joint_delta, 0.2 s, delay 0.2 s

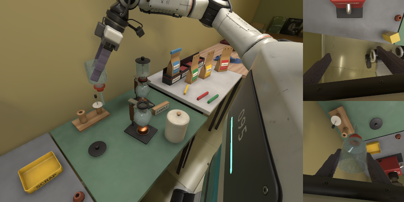R joints 117 48 -104 93 -73 65 2, 574 -175 291, 37 34 -86, -68 73 -1, 67. L joints 129 70 -113 112 -73 98 -139, 387 346 245, 0 0 -100, 0 -100 0, 128. Torso joints 215. Base. Camera 203 157 523, 32 -73 -61, -90 -43 4

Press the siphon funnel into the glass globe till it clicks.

R538622545596603592319490 L499500500501499499501500 T501 B500500500
